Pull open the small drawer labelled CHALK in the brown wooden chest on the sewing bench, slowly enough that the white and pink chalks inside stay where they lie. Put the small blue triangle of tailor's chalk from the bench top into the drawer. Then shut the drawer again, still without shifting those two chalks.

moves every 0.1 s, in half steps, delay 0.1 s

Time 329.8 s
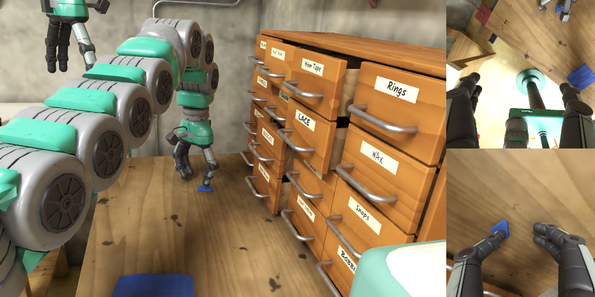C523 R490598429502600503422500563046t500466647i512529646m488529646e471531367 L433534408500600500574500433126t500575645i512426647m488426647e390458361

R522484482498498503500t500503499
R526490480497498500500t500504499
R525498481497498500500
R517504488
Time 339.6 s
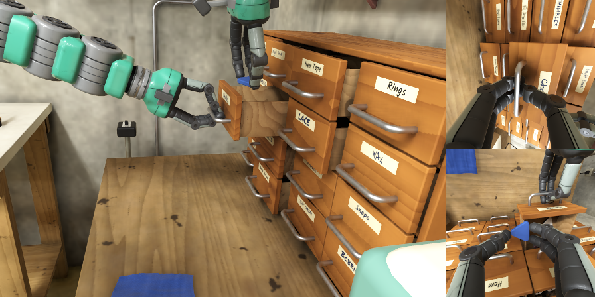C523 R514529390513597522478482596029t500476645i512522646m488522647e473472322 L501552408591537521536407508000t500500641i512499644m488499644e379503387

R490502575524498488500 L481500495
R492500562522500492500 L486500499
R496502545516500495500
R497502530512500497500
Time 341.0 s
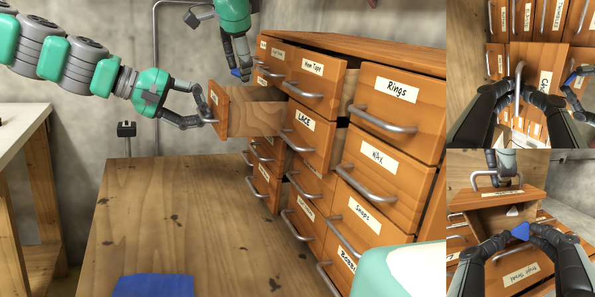C523 R512530411522588541474465590029t500476645i512522646m488522647e468474326 L496552407591537520536407508000t500500641i512499644m488499644e374502387

R510526503485500481500
R516534502480502480500
R519540502477502480500
R523542503478504483500
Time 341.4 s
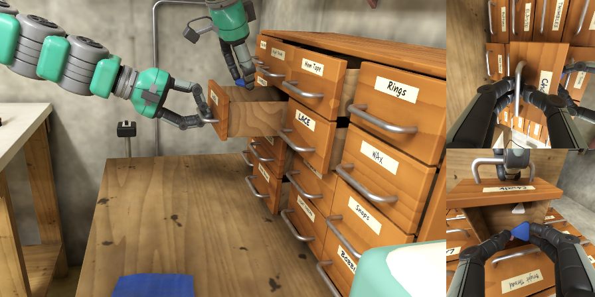C523 R514535411534589532471478593029t500476645i512522646m488522647e464478332 L496552407590537520536407508000t500500641i512499644m488499644e375502387

R523540503480506487500
R526538502483506492500
R526536502485506496500
R524532501487508500500
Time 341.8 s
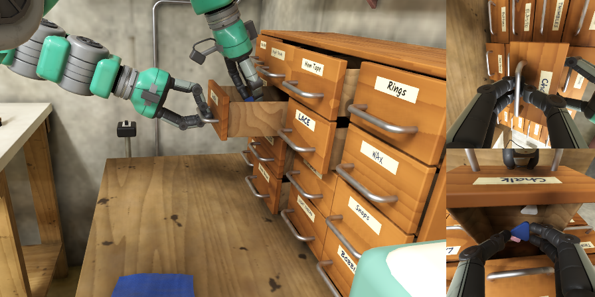C523 R519543411543589517473494596029t500476645i512522646m488522647e464487342 L496552407590537520536407508000t500500641i512499644m488499644e374502387

R520528503490508503500
R518524503492506504500
R515518504494506505500e517546533
R512520504
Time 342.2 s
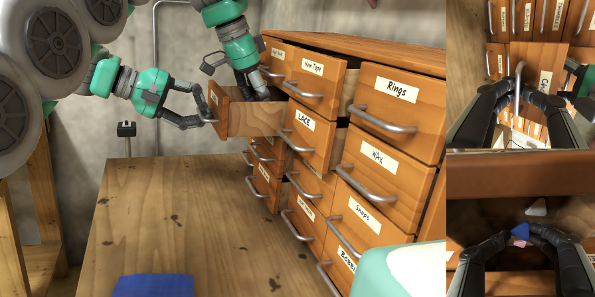C523 R524549412542590509477501597029t500476645i512522646m488522647e469496349 L496552407591537520536407508000t500500641i512499644m488499644e374502387

R508510503498504503500t500503500i500498500m500497499
R504508501t500501500i500499500m500499500
R500504500t500499500i500501500m500501500
Ri500502500m500502500
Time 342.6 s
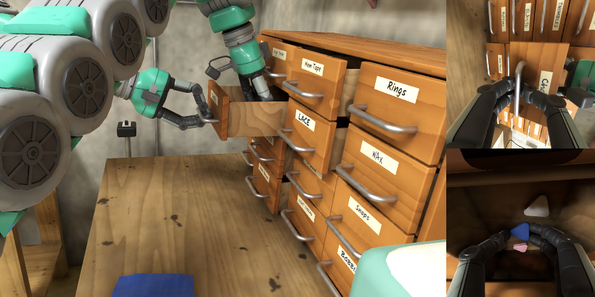C523 R526552412540592505480503598030t500475646i512522646m488521647e471503354 L496552407591537520536407508000t500500641i512499644m488499644e374502387

Rt500498499i500503500m500503500
hold
Ri500503501
Ri500504501
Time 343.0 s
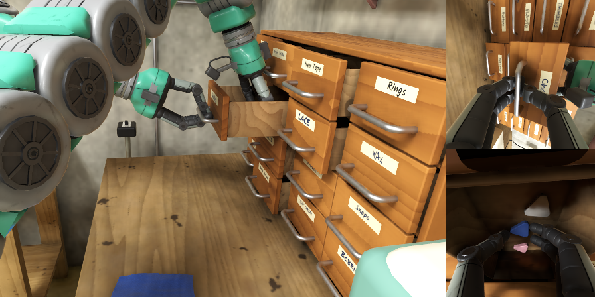C523 R526552412540592505480503598033t500473645i512523646m488524647e471503354 L496552407591537520536407508000t500500641i512499644m488499644e374502387

hold
Ri500505501
hold
Ri500505502
Ri500506502
hold
R497498500501498498500
R493492499501496496500
R490484497504496495500i500505501
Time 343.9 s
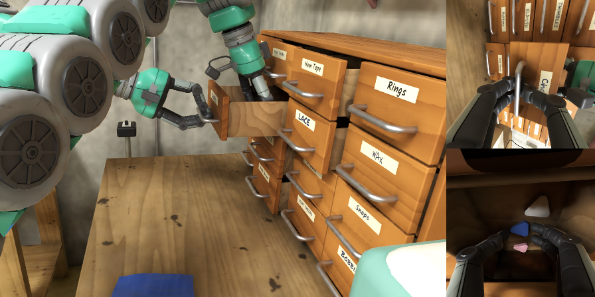C523 R526552412540591506480503598035t500473645i512525646m488525647e471502353 L496552407591537520536407508000t500500641i512499644m488499644e374502387

R485478496506494495500i500499500m500502500
R481472495509492495500i500497499
R475468496511492496500 L497498500
R472462496514492501500m500500499
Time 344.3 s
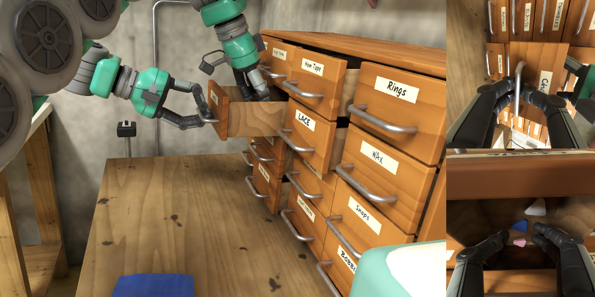C523 R523547412543589511476500597037t500473645i512528647m488526647e467493347 L496552407591537520536407508000t500500641i512499644m488499644e374502387

R470458500516492505500
R471454495511496509500
R473450492505500509500
R477448484500502510500
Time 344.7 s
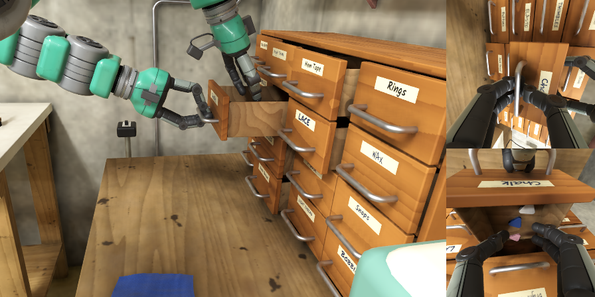C523 R517539411540589521471490595036t500473645i512526647m488526646e463483339 L496552407591537520536407508000t500500641i512499644m488499644e374502387

R482448474496502512500
R493450460494502511500
R501458443493504512500
R509468433493504512500
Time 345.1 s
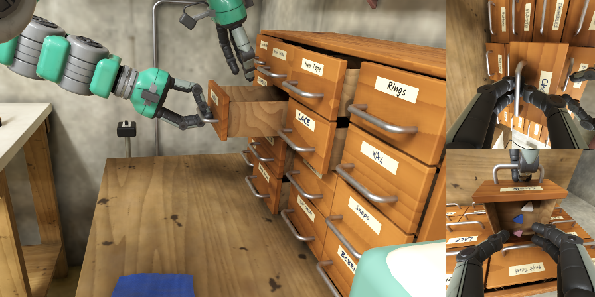C523 R513528406534592520473489596036t500473645i512526647m488526646e464479336 L496552407591537520536407508000t500500641i512499644m488499644e374502387

R516480434494504511500
R515490441493502509500
R512494449494502508500
R507498462495502506500
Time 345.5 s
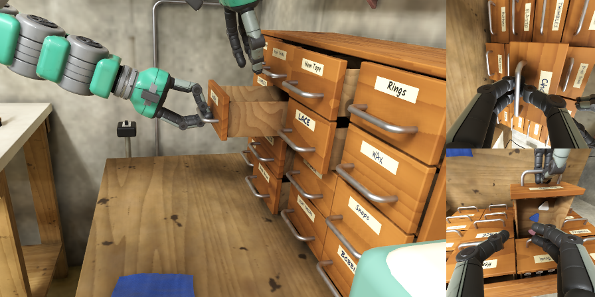C523 R515523392527595516476491597036t500473645i512526647m488526646e467473328 L496552407591537520536407508000t500500641i512499644m488499644e374502387

R504498475
R503500490
hold
hold
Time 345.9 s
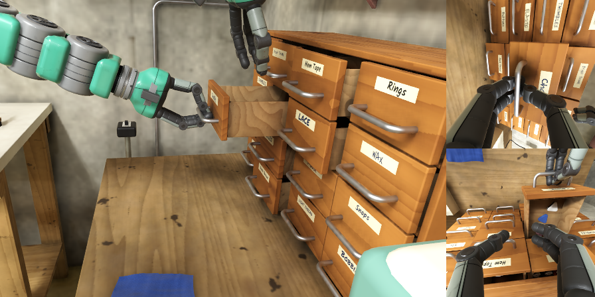C523 R516523386525596514477492597036t500473645i512526647m488526646e468471324 L496552407591537520536407508000t500500641i512499644m488499644e374502387

hold
L500500500
L502500501
L504500501
L510498503
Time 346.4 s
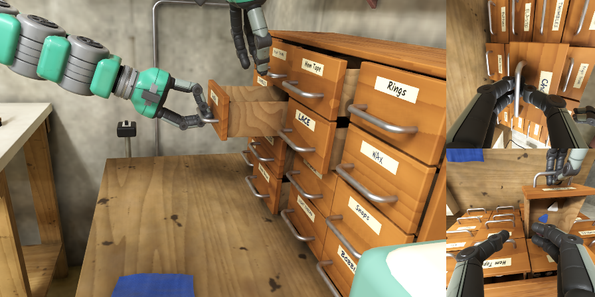C523 R516523387525596513477492597036t500473645i512526647m488526646e468471325 L496552407591537520536407508000t500500641i512499644m488499644e375502387

L519498505
L525500507
L531500506
L535500507
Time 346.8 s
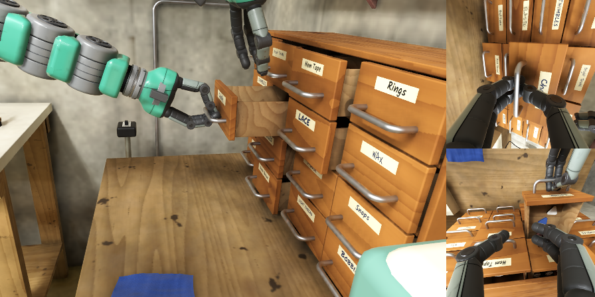C523 R516523386525596513477492597036t500473645i512526647m488526646e468471324 L500552408591537520536407508000t500499641i512499644m488499644e378502387

L539500508
L541500509
L541500509
L541500509
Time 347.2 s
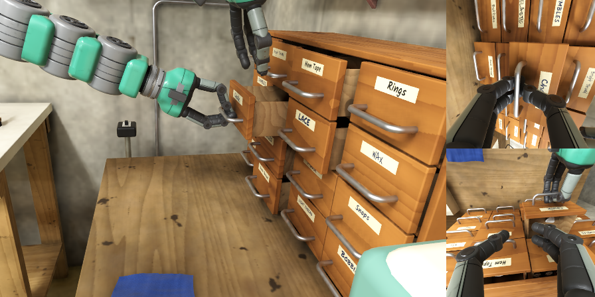C523 R516523386525596513477492597036t500473645i512526647m488526646e468471324 L510552410590538520537407508000t500500641i512499644m488499644e389502386

L541500509
L541500509t500486492i500512494m500512494
L541500509t500499500i500501500m500501500
L541500509t500509503i500493502m500493502
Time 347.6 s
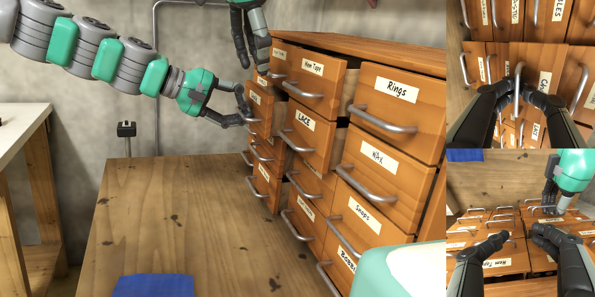C523 R516523386525596513477492597036t500473645i512526647m488526646e468471324 L517552412590538520537407508000t500500642i512499644m488499644e396502385

L539498508t500515503i500487502m500487502
L538498507t500515502i500487501m500488501
L535500507t500512502i500490501m500490501
L531502509t500508502
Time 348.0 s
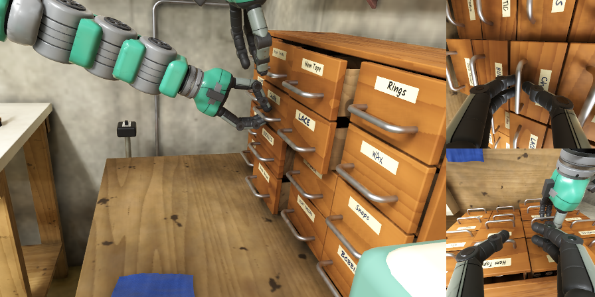C523 R516523386525596513477492597036t500473645i512526647m488526646e468471324 L525552413590538520537407508008t500513644i512487646m488487646e405502384

L525502504t500506502
L519500502
L513498503t500504501
L510498503
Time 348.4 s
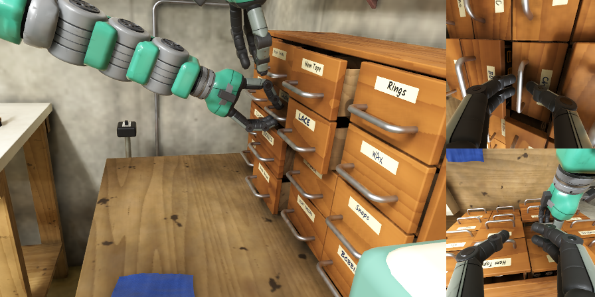C523 R516523387525596513477492597036t500473645i512526647m488526646e468471324 L530552415590538520537407508015t500517645i512484646m488484646e411503382

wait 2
Lt500506503
hold
Lt500507503
hold
Rt500496500i500504500m500504500 Lt500510503i500498500m500498500
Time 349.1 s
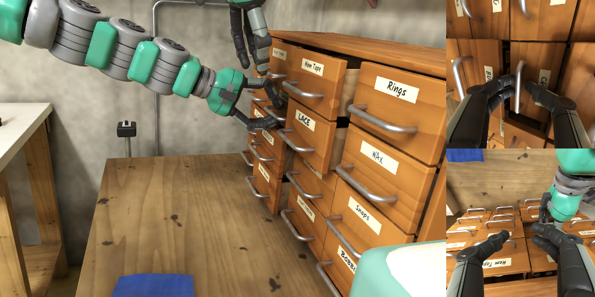C523 R516523387525596513477492597036t500473645i512526647m488526646e468471325 L530552415591537520536407508014t500515644i512484646m488484647e411503382

R496500495500500503500t500491500i500509500m500510500 L503502502t500511503
R490500490499500504500t500486500i500514500m500515500 L497500500t500512504
R481498483499500507500t500487500i500514500m500514500 L482498497t500512504
R474498478501500508500 L462494493t500514503i500497500m500497500
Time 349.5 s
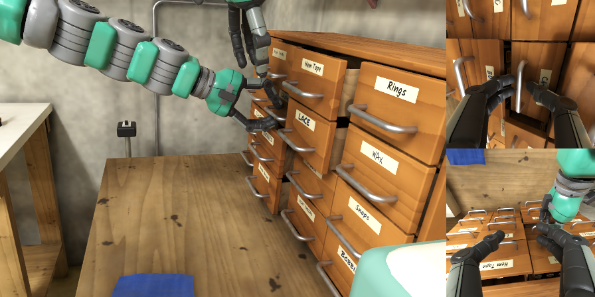C523 R515523385523596513478492597057t500463645i512536647m488536646e468470323 L530552414591537520536407508020t500519646i512482646m488482647e411503382

R471496472500500510500 L439492488t500511500i500492500m500492500
R468496470500498510500 L422492483t500508498i500486500m500487500
R468496470500498510500 L417490484i500487500m500487500
R469496471500500510500 L418490482
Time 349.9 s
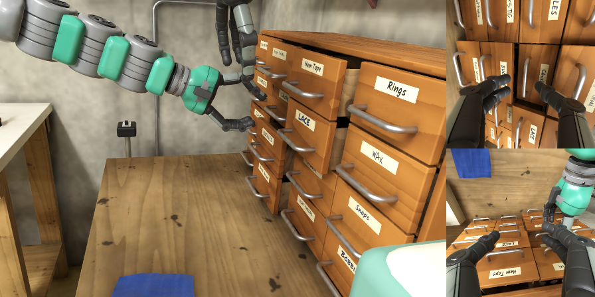C523 R508522379516598514477490597069t500457645i512543647m488543646e467466317 L517550411591537521536407508043t500533647i512473647m488473647e398501385

R472498474499500512500 L430494486
R476498476500500510500 L446492491t500500499
R482498481499500507500 L468496493
R489498489499500504500 L483498499
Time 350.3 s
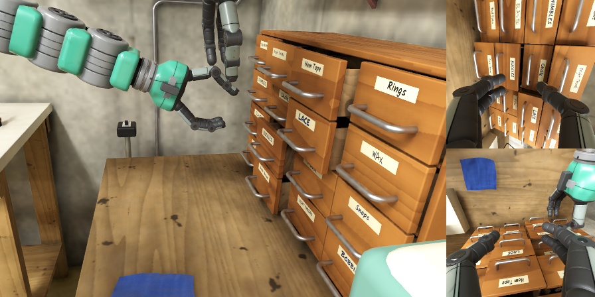C523 R503522374509599514478488597069t500457645i512543647m488543646e466462311 L503548408591537521536407508050t500534646i512467647m488467647e383499385

R495500496 L494500501
hold
hold
R500500500
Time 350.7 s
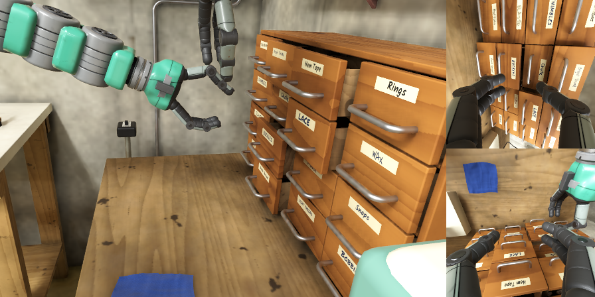C523 R501522373508599513478489597069t500457645i512543647m488543646e466462309 L502548408591537520536407508050t500534645i512467647m488467647e381499385

hold
hold
hold
hold
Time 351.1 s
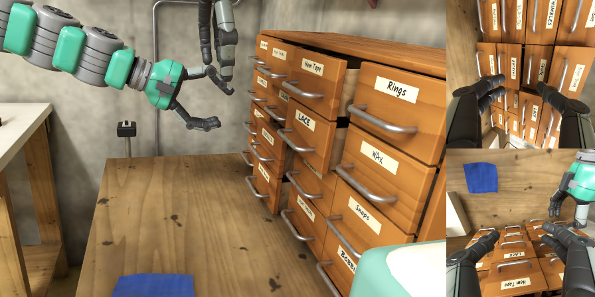C523 R501522373508599513478489597069t500457645i512543647m488543646e466462309 L502548408591537520536407508050t500534645i512467647m488467647e381498385

hold
hold
hold
hold
